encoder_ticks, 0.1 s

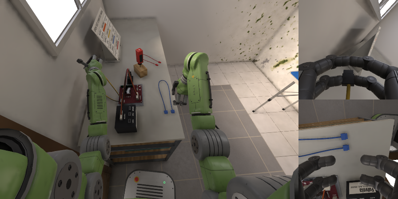R joints -7 -5 84 38 122 156 -61, 522 -110 1024, -1 14 -99, -100 -8 0, 38, tips 18 -27 131, 18 27 130, -18 27 130, -18 -27 130. L joints 14 -6 52 68 142 48 -43, 704 420 1102, 83 49 -25, 54 -63 56, 0, tips 18 6 129, 18 -3 129, -18 -16 129, -18 16 130. Torso joints 749. Base. Camera 106 7 1586, 58 5 -81, 9 -100 0
1970,1986,3006,2477,3432,3823,1355,38,18,-27,131,18,27,130,-18,27,130,-18,-27,130,2202,1984,2636,2818,3665,2598,1554,0,18,6,129,18,-3,129,-18,-16,129,-18,16,130,749,0,0,2048

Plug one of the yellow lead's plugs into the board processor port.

1970,1986,3006,2478,3433,3823,1355,38,18,-27,131,18,26,131,-18,26,131,-18,-27,130,2201,1971,2646,2876,3663,2604,1664,0,18,-10,117,18,23,106,-18,11,110,-18,-12,110,749,0,0,2048
